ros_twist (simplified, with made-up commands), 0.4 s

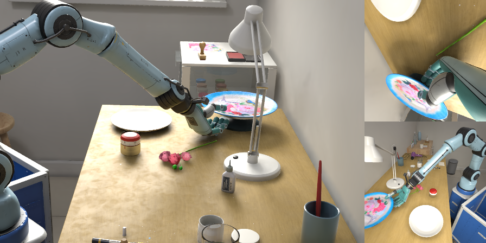R 396 792 68, -1 100 0, 14 0 -99, 26, tips 18 34 148, 25 78 149, 5 78 149, -15 74 144, -33 79 130. Camera 1479 -583 727, -63 68 -37, 73 69 3

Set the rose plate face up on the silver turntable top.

twist: {linear: {x: -0.001, y: -0.049, z: 0.014}, angular: {x: 0.00, y: 0.00, z: 0.00}}
gripper: {position: 0.060}
thumb: {thumb_x: 0.000, thumb_y: -0.035, thumb_z: -0.001}
index: {index_x: 0.000, index_y: 0.037, index_z: -0.002}
middle: {middle_x: 0.000, middle_y: 0.035, middle_z: -0.002}
ring: {ring_x: -0.002, ring_y: 0.054, ring_z: 0.002}
little: {little_x: 0.000, little_y: 0.042, little_z: 0.001}
